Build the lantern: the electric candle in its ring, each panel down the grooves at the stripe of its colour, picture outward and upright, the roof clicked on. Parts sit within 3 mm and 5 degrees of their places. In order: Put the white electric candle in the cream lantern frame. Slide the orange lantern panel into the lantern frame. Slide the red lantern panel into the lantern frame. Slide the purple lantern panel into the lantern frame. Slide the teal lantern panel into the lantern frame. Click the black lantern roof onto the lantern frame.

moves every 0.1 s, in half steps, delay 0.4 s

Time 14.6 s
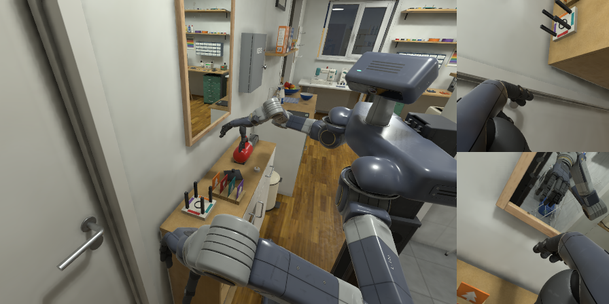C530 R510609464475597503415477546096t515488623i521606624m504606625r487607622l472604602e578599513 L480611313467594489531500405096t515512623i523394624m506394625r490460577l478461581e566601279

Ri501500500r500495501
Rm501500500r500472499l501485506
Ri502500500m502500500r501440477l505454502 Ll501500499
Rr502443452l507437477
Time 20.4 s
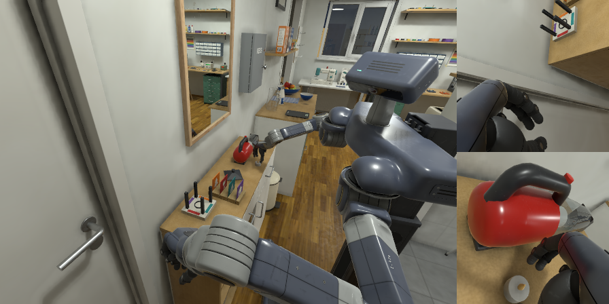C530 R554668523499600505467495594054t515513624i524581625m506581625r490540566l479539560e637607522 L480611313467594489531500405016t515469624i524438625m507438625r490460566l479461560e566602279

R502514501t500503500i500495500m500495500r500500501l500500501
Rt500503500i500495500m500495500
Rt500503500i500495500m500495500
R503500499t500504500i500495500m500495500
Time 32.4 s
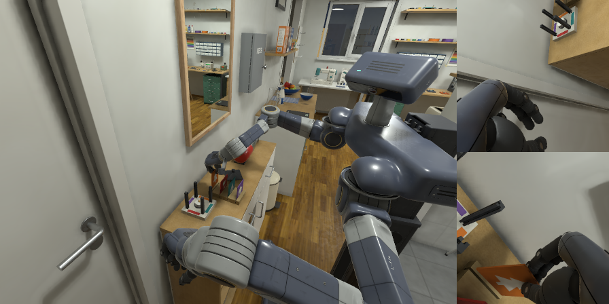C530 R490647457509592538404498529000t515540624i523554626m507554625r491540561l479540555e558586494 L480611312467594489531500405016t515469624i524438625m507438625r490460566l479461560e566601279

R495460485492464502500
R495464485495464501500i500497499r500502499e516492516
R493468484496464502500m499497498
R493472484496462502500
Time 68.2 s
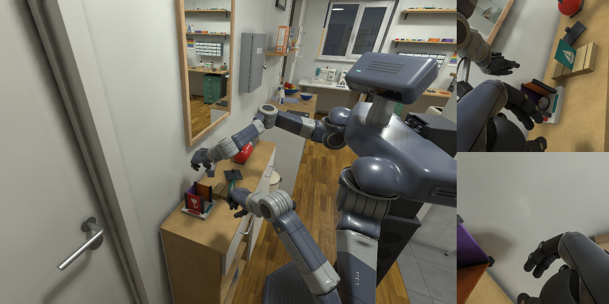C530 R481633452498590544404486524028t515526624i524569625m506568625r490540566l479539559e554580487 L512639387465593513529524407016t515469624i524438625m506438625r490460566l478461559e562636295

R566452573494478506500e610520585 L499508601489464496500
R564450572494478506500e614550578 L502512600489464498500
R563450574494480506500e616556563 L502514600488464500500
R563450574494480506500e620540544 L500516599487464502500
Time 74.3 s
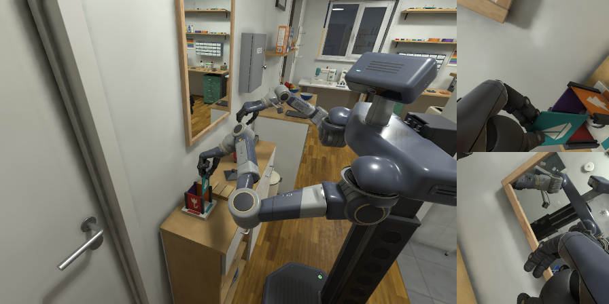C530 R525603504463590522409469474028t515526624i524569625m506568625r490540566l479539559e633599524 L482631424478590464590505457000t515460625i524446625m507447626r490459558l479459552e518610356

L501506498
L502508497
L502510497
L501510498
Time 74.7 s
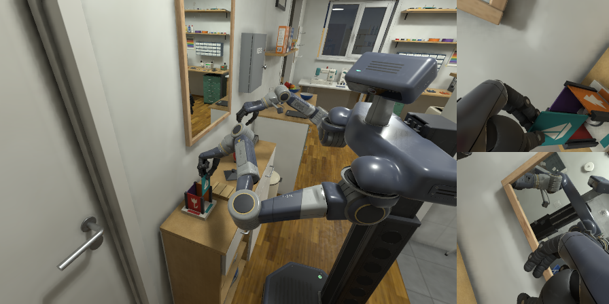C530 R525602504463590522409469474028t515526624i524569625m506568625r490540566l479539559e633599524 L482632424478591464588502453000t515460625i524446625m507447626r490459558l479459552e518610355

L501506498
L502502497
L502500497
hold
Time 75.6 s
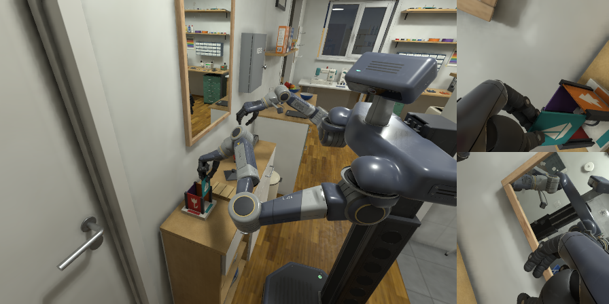C530 R525603504463590522409469474028t515526624i524569625m506568625r490540566l479539559e633599524 L482634424478591464588502453000t515460625i524446625m507447626r490459558l479459552e518612355

L502556497e508522491
L501552498t499494498i500502499m499504498r500499500
L501538498t500498500i500501500m500501500
L501522498t500501500i500499500m500499500r500501500
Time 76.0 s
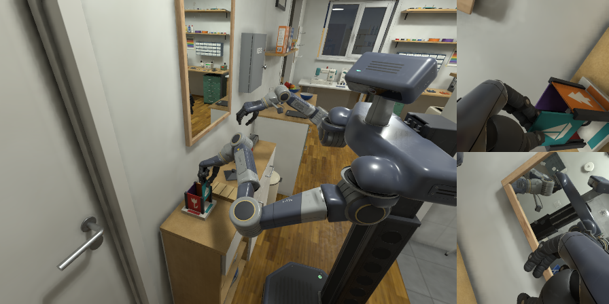C530 R525603504463590522409469474028t515526624i524569625m506568625r490540566l479539559e633599524 L482644424478591464588502453000t515460625i524446625m507447626r490459558l479459552e520618353

L502510497t500502500i500498500m500498500r500501500
L502502497t500503500i500496500m500497500
Lt500504500i500495500m500495500
Lt500507499i500494500m500492499r500500503l500500502
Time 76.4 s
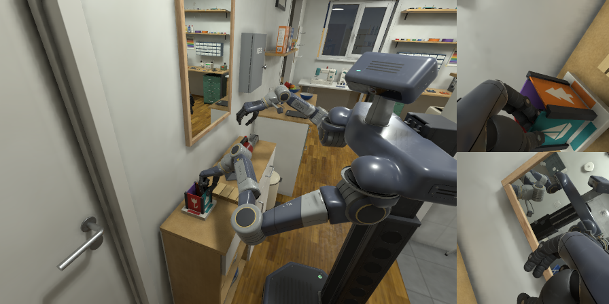C530 R525603504463590522409469474028t515526624i524569625m506568625r490540566l479539559e633599524 L482654424478591464588502453000t515461625i524445626m507447626r491458558l479459552e521622352

Lt500505499r500501504l500501503
Li500498500
Lm500499500
Lr500500502l500500502
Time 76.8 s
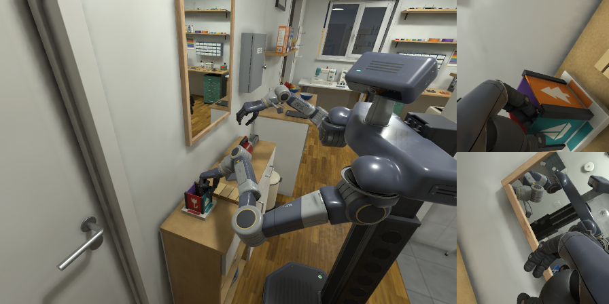C530 R525603504463590522409469474028t515526624i524569625m506568625r490540566l479539559e633599524 L482655424478591464588502453009t515465625i524441625m507442626r491459558l479459552e521622352

hold
R500508496498504499500 L501488498r500500502
R496526491492512498500 L501464498r499500502l500500502
R491546488486522496500 L504446489504500500500
R488560484484528495500 L510444471511500504500r500500502
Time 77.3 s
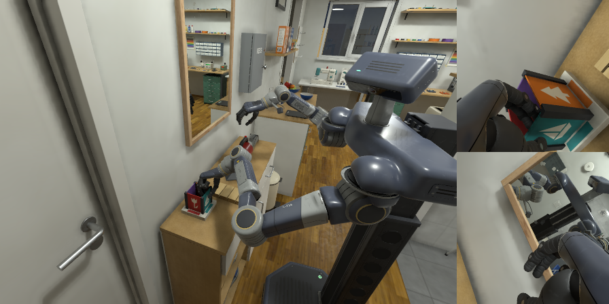C530 R525603504463590522409469474028t515526624i524569625m506568625r490540566l479539559e633599524 L482655424478591464588502453017t515469624i524438625m507437625r491460563l478460557e521622352

R488566481483530493500e476510502 L514456452520496509500l501500501e504506442
R486568480483532493500e468510502 L518474437526494511500r500500501e517524420
R486568480483534493500 L522486430531494511500e532540410
R488568481484534491500 L522490430532494509500l500501501
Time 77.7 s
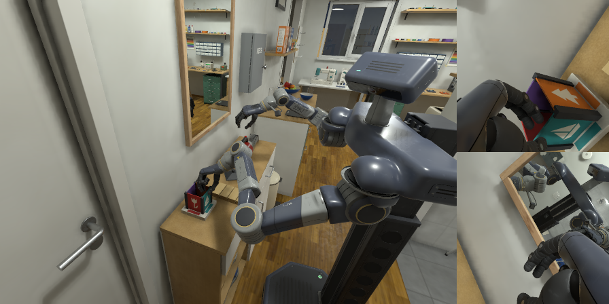C530 R524611503467593519406469488028t515526624i524569625m506568625r490540566l479539559e631602524 L483647423478591466588504453017t515469624i524438625m507437625r490460565l478460558e520620349

R488570484486534492500 L522490430532494509500
R487570486487534490500 L521492431531494511500
R487570483487534490500e444526493 L522492434529494510500e575548423
R487570483487534490500e443524490 L520492438528494507500
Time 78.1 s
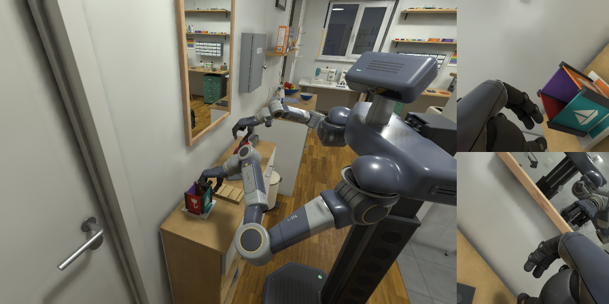C530 R521626499477596513404475515028t515526624i524569625m506568625r490540566l479539559e623605524 L487642410471594485589521459017t515469624i524438625m507437625r490460566l479460559e527628330

R487568483490534489500 L517494447524496507500
R487566486491534488500 L513494461518498506500
R489562487493530489500 L509496477511498502500
R490554489495524493500 L503498490
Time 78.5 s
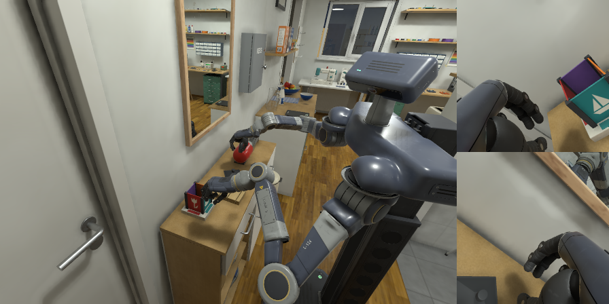C530 R518643495487599507411485542028t515526624i524569625m506568625r490540566l479539559e612612523 L491640396464593506588536470017t515469624i524438625m507437625r490460566l479461560e544639313

R495542493496516495500e475514488
R500526496498508496500 L501500498500500500500
R501514498
R501508498
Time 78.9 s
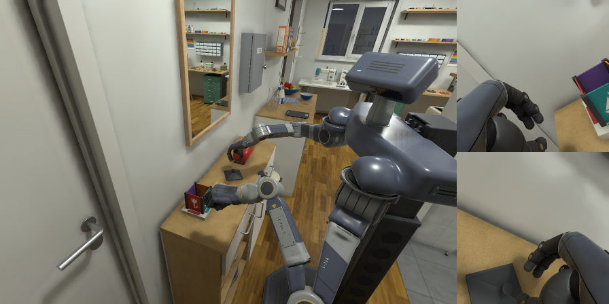C530 R515659492497600502424496565028t515526624i524569625m506568625r490540566l479539559e601619519 L493639389461591516588542477017t515469624i524438625m507437625r490460566l479461560e553644308

L503498499
hold
hold
hold
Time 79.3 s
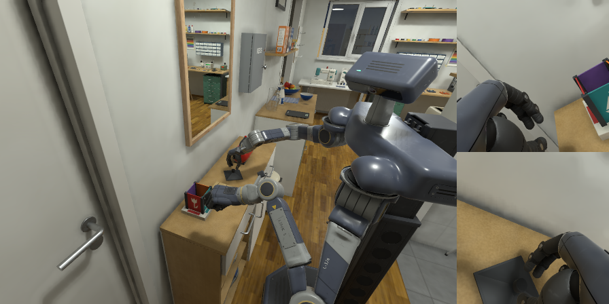C530 R515663492499600501426498567028t515526624i524569625m506568625r490540566l479539559e600620518 L493639389461591516588542477017t515469624i524438625m507437625r490460566l479461560e554644308

hold
R502498501
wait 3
R502516501t500502500m500499500
R502532501t500506499i499497500m500497499r500500499l500500499
R503530499t500505500i500496500m500495500r500500501l500500501
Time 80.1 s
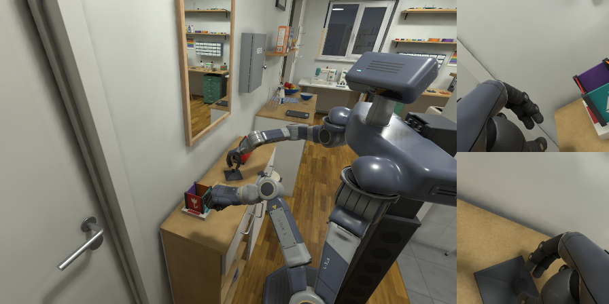C530 R515663492499600501426498567028t515526624i524569625m506568625r490540566l479539559e600620518 L493639389461591516588542477017t515469624i524438625m507437625r490460566l479461560e554644308

R503518499i500496500l500500501
R503508499t500502500i500496500m500496500r500500501
R503502499t500503500i500496500m500495500
Ri500495500m500495500
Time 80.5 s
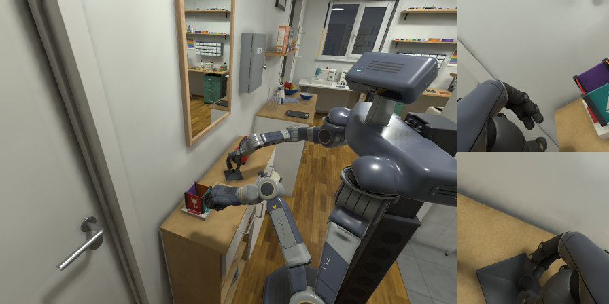C530 R515669492499600501426499567020t515530624i524565625m506565625r490540566l479539560e601623517 L493639389461591516588542477017t515469624i524438625m507437625r490460566l479461560e554644308

Rt500498500i500495500m500501500
Rt500502499i500499499m500499499l500500499
Rt500508498i499498499m500497498r500501498l501500498
Rt501511498m500495499r500500497l501500497
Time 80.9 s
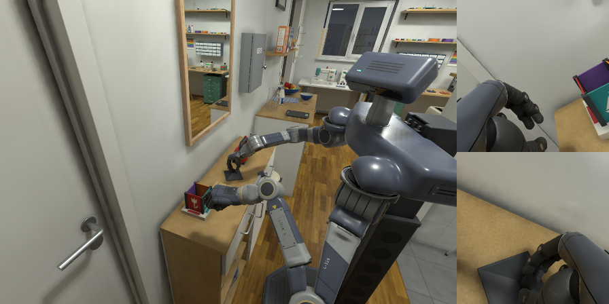C530 R515669492499600501426498567015t515532624i524562625m506561626r490540566l478539560e601624517 L493639389461591516588542477017t515469624i524438625m507437625r490460566l479461560e554644308

Rt501507498m500497499r500500497
Rt501507498i499496499m499496499r500500497l501500497
R500494500r500500497
R498486496499498502500t501508498m500495498r500500497l501500498
R491470483499492502500t500508498r500500497l500500498
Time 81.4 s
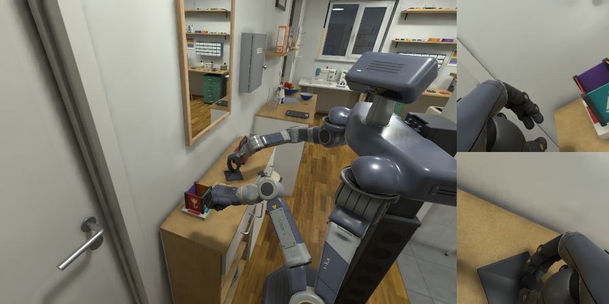C530 R515669492499600501426498567014t515533624i524561625m507561625r490540564l479539557e601624517 L493639389461591516588542477017t515469624i524438625m507437625r490460566l479461560e554644308

R482458467500486500500e468474502
R473444452500480500500t500509498r500501497l500500498e453466498
R467434441500474500500t500510497i500495498l500501498e447462495
R463436437500472500500t500511497m499494498e445462491
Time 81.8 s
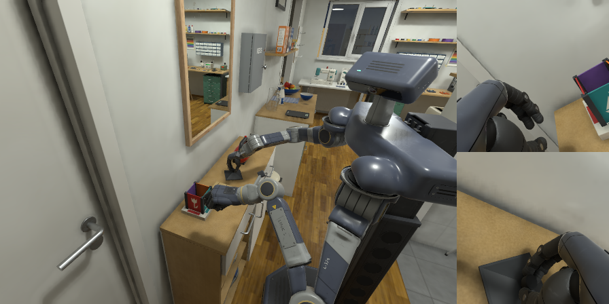C530 R514666490498600501424498565013t516532624i523561625m506560625r490540560l479539555e600622517 L493639389461591516588542477017t515469624i524438625m507437625r490460566l479461560e554644308

R460440433500470500500t500512496i499494498r500501499l500501499
R458446429500468500500l500501499
R455452425500468500500r499501499
R454456424499466502500m500494497r499501499l500501499e444468472
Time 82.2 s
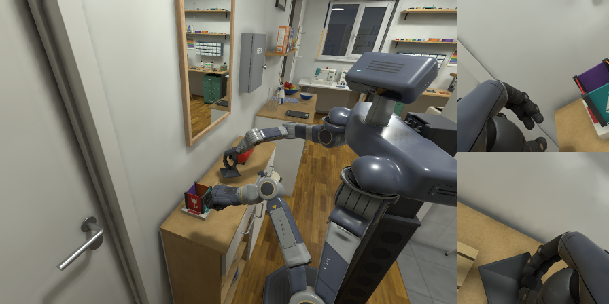C530 R507655480499600501415498553013t516533624i524561625m507560625r490541558l479540552e589614516 L493639389461591516588542477017t515469624i524438625m507437625r490460566l479461560e553644308

R455460423499466502500
R455464423499466502500
R455468423499464502500
R454476424499464502500
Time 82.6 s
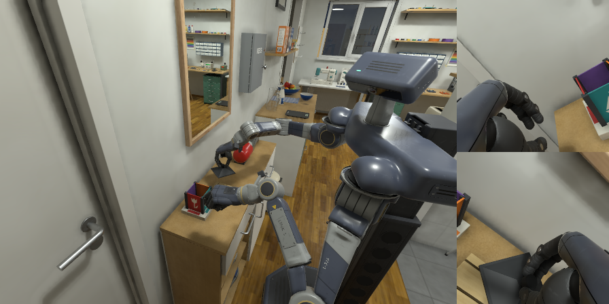C530 R497644464499600501405499530012t515533624i524561625m506560625r490542557l478541551e576607511 L493639389461591516588542477017t515469624i524438625m507437625r490460566l479461560e553644308

R454484424502466501500e454486452
R456496428501468503500e458488453
R461506436499472502500e466500455
R469508450499478502500e474504462
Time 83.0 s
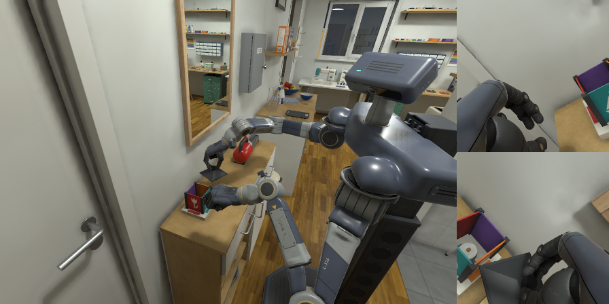C530 R485636445499600500400499500012t515533624i524561625m506560625r490542556l478542551e564604501 L493639389461591516588542477017t515469624i524438625m507437625r490460566l479461560e553644308

R480508463499482502500
R490510481
R499510495
R502508501499500502500
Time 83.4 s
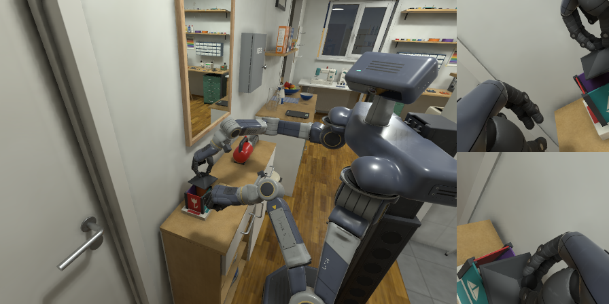C530 R476636431499600500402499480012t515533624i524561625m506560625r490542556l478542551e556602491 L493639388461591516588542477017t515469624i524438625m507437625r490460566l479461560e554644308

hold
hold
R502500501500500500500
hold
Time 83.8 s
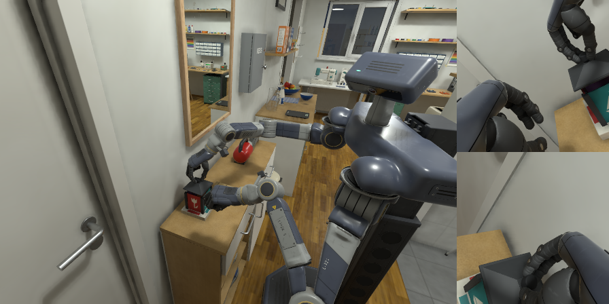C530 R474639428498600500403498474012t515533624i524561625m506560625r490542556l478542551e555604489 L493639389461591516588542477017t515469624i524438625m507437625r490460566l479461560e554644308

hold
hold
hold
R503496502
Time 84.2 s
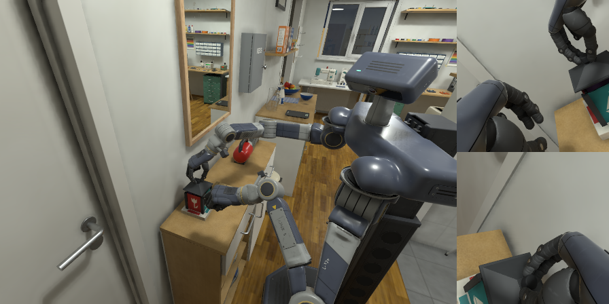C530 R474639428498600499404498474012t515533624i524561625m506560625r490542556l478542551e555604489 L493639389461591516588542477017t515469624i524438625m507437625r490460566l479461560e554644308

hold
R503498502
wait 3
R503500499500496500500t499511497r500501499
R503502499500494500500
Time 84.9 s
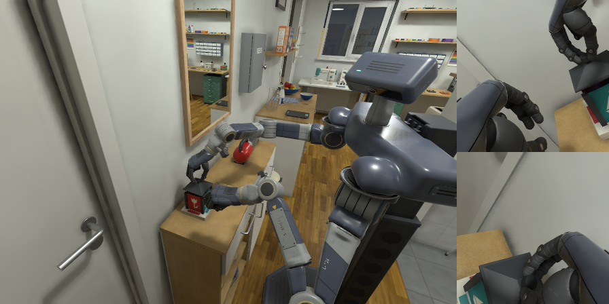C530 R474639428498600499404498474012t515533624i524561625m506560625r490542556l478542551e555604490 L493639389461591516588542477017t515469624i524438625m507437625r490460566l479461560e554644308

R503504502502492501500
R503504502502492501500
R502506501
R502508501499498502500
R503508499
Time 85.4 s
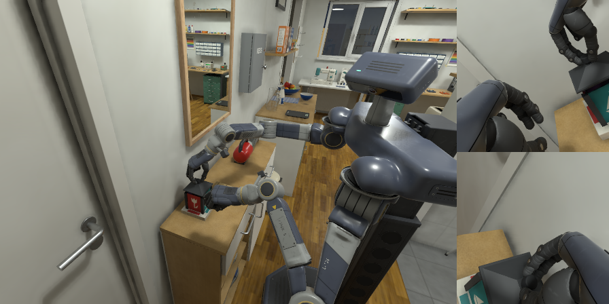C530 R474640428498600500404498471012t515533624i523560625m506560625r490543556l478542551e556605490 L493639389461591516588542477017t515469624i524438625m507437625r490460566l479461560e554644308

R503508499500498500500
R503512499
R503514502
R503518502
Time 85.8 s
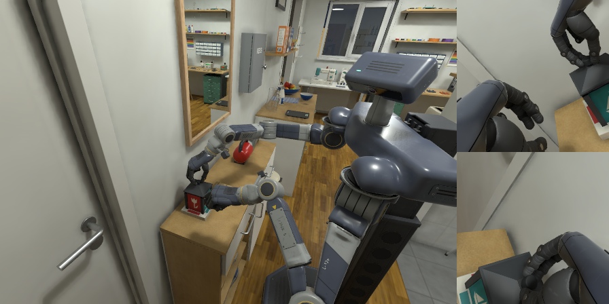C530 R474642428497600500405497468012t515533624i523560625m506560625r490543556l478542551e556606490 L493639389461591516588542477017t515469624i524438625m507437625r490460566l479461560e554644308

R502522501
R503528502
R503532502t502512497
R502532504
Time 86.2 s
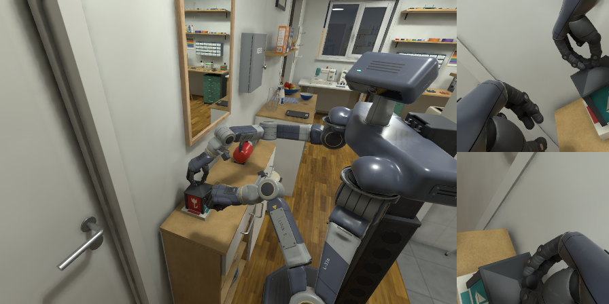C530 R474643428496600499406496467012t514533624i523560625m506560624r490543556l478542551e556607490 L493638388461591516588542477017t515469624i524438625m507437625r490460566l479461560e554644308

hold
R501524503e502502501
R503514502
R503506502
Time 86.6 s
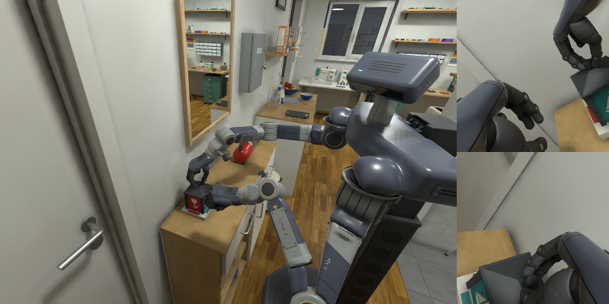C530 R474644428496600499406496467012t514533624i523560625m506560624r490543556l478542551e556608490 L493638388461591516588542477017t515469624i524438625m507437625r490460566l479461560e554644308

R503500502
R503494502
R503492502
R503492502
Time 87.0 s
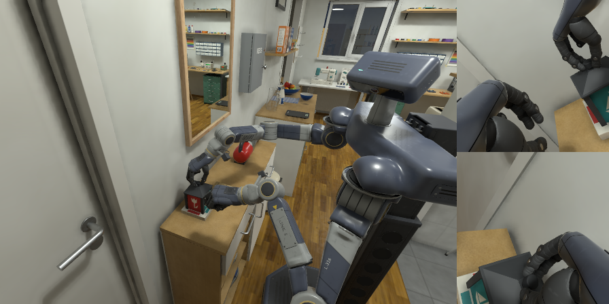C530 R474644428497600500406497467012t515533624i523560625m506560624r490543556l478542551e556607490 L493639389461591516588542477017t515469624i524438625m507437625r490460566l479461560e554644308

R503492502
hold
hold
R502496501t500506498i500497499m500497499
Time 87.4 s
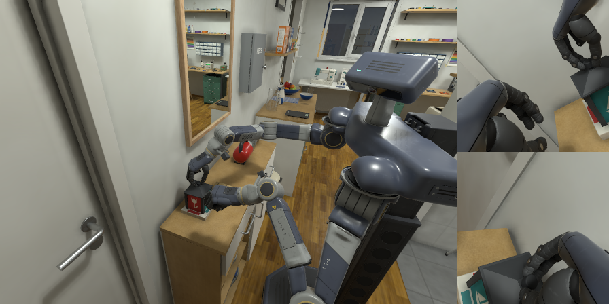C530 R474643428498600500406498467012t515533624i524561625m506560625r490543556l478542551e556606490 L492639388461591516588542477017t515469624i524438625m507437625r490460566l479461560e554644308

R502498501t499500500i500499500m500499500
R503496502t500499500i500502500m500502500
R503490502t500498500i500503500m500503500
R504470500t500497500i500504500m500504500
R507452500499500502500t500492500i500508500m500508500r500499502l500499501
R524442502497500512500i500506500r500498506l501498505e513478526
R542438508496500523500r500499504l500499504e528488544
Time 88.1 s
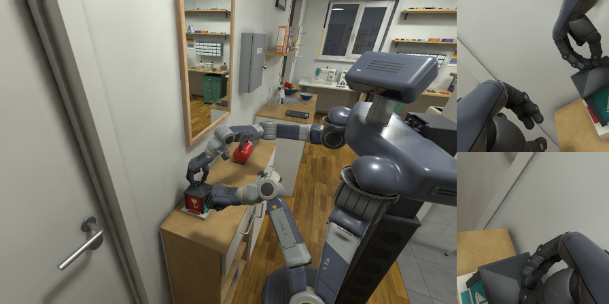C530 R474642428497600500406497467016t515531625i524563625m506562625r490543556l478542551e556606490 L493639388461591516588542477017t515469624i524438625m507437625r490460566l479461560e554644308

R548446509496500528500r500498504l501498504
R544456507497500526500r500499505l501499504
R535468504496500519500l501499504
R524478502497500512500
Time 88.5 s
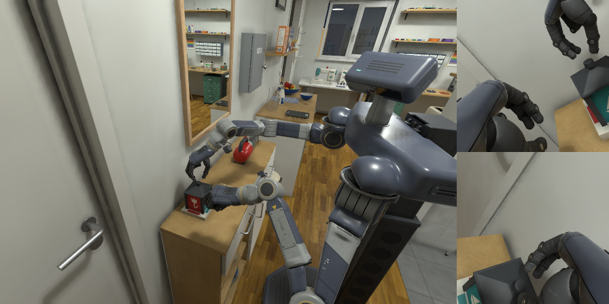C530 R477632428491600499406491467030t515524625i524570625m506570625r490541559l478540554e559602496 L492639388461591516588542477017t515469624i524438625m507437625r490460566l479461560e554644308

R512488503499500506500r500500502
hold
R503500499
hold
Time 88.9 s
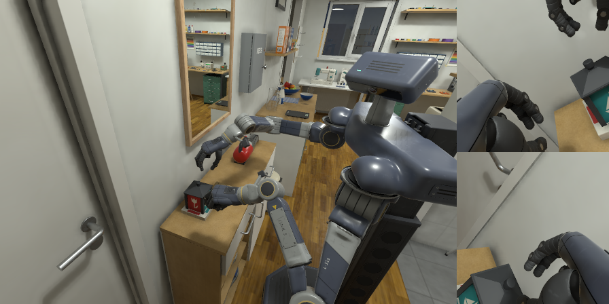C530 R485622429472596496409472468032t515523624i524570625m506570625r490540565l479539559e565604502 L493639389461591516588542477017t515469624i524438625m507437625r490460566l479461560e554644308

hold
hold
hold
hold
